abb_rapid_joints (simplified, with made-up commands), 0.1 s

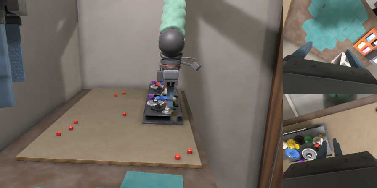R joints 8 94 -59 141 49 -58 86, 317 -443 898, 0 0 -100, 42 91 0, 21. L joints 79 28 -85 102 80 -92 74, 739 -12 1094, 0 0 -100, 0 100 0, 110. Torso joints 836. Base. Camera 694 296 1153, -33 -91 -26, -94 34 0
T_ROB_R: MoveAbsJ [8.5,94.4,-58.5,141.4,48.9,-57.5,86.1], v10, fine, tool0;
T_ROB_R: g_MoveTo 20.9;
T_ROB_L: MoveAbsJ [78.9,27.6,-84.6,102.3,80.2,-92.2,74.0], v10, fine, tool0;
T_ROB_L: g_MoveTo 110.0;
Set_torso [835.5];
Set_base [0.0,0.0,0.0];

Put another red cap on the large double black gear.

T_ROB_R: MoveAbsJ [9.8,85.3,-56.3,142.1,47.0,-67.6,88.8], v400, fine, tool0;
T_ROB_R: g_MoveTo 30.9;
T_ROB_L: MoveAbsJ [78.9,27.6,-84.6,102.2,80.2,-92.2,74.0], v20, fine, tool0;
Set_base [0.0,-0.1,0.0];
